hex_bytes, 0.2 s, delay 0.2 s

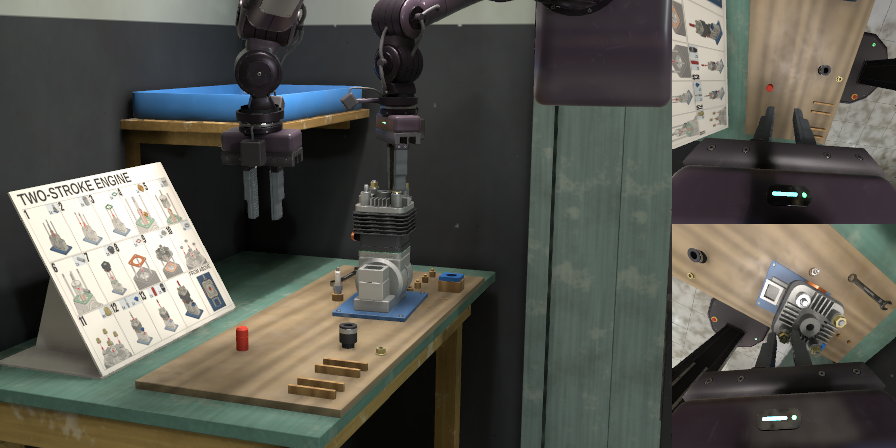R 108 237 1748, 0 100 0, -25 0 97, 21. L -105 242 1484, 3 99 10, 96 0 -30, 26. Base. Camera 475, 0 17 98, 100 0 0

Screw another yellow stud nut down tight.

8037FE8028037FC32BCFA800800800800800800C2F800800800
